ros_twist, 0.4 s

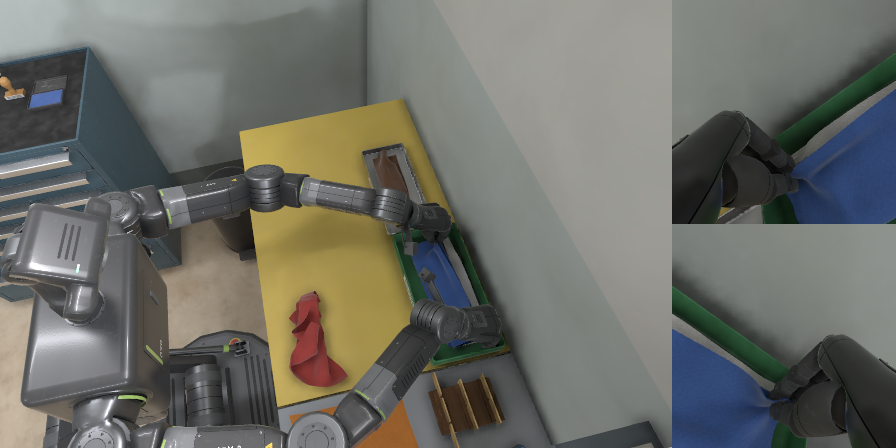R 751 -117 53, 11 0 -99, 99 -2 11, 0, tips 14 41 125, 22 50 126, 3 48 125, -12 47 122, -28 49 109. L 741 120 54, 11 0 -99, -99 1 -11, 0, tips 14 -43 125, 22 -52 126, 4 -50 126, -13 -47 122, -28 -49 109. Base. Camera 431 -357 1037, 7 51 -86, 97 -23 -6

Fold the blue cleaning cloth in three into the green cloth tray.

right_twist: {linear: {x: 0.006, y: -0.002, z: -0.008}, angular: {x: 0.00, y: 0.17, z: 0.00}}
right_gripper: {position: 0.000}
right_thumb: {thumb_x: 0.000, thumb_y: 0.000, thumb_z: 0.000}
right_index: {index_x: 0.000, index_y: 0.000, index_z: 0.000}
right_middle: {middle_x: 0.000, middle_y: 0.000, middle_z: 0.000}
right_ring: {ring_x: 0.000, ring_y: 0.000, ring_z: 0.000}
right_little: {little_x: 0.000, little_y: 0.000, little_z: 0.000}
left_twist: {linear: {x: 0.008, y: -0.001, z: -0.006}, angular: {x: 0.01, y: 0.17, z: 0.00}}
left_gripper: {position: 0.000}
left_thumb: {thumb_x: 0.000, thumb_y: 0.000, thumb_z: 0.000}
left_index: {index_x: 0.000, index_y: 0.000, index_z: 0.000}
left_middle: {middle_x: 0.000, middle_y: 0.000, middle_z: 0.000}
left_ring: {ring_x: 0.000, ring_y: 0.000, ring_z: 0.000}
left_little: {little_x: 0.000, little_y: 0.000, little_z: 0.000}
cmd_vel: {linear: {x: 0.000, y: 0.000}, angular: {z: 0.000}}
